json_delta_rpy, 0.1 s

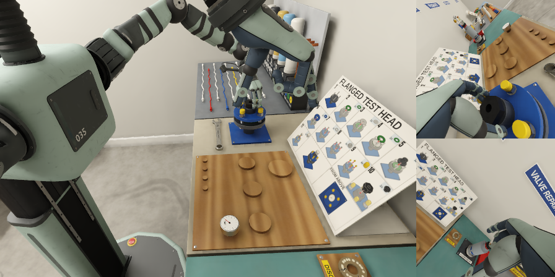R 509 -104 427, -1 0 -100, 100 1 -1, 61, tips 13 -11 103, 13 89 104, 5 37 62, -9 34 56. L 501 439 139, 0 0 -100, -52 85 0, 57, tips 12 -5 104, 20 -74 105, 5 -74 105, -8 -34 55. Base. Camera 464 -390 573, -14 79 -59, 99 13 -6

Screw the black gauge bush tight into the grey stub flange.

{"right": {"position": {"x": -0.4, "y": 0.0, "z": 0.1}}, "left": {"position": {"x": -0.6, "y": -0.4, "z": -0.1}, "rotation": {"roll": 0.0, "pitch": -0.2, "yaw": 11.3}}}
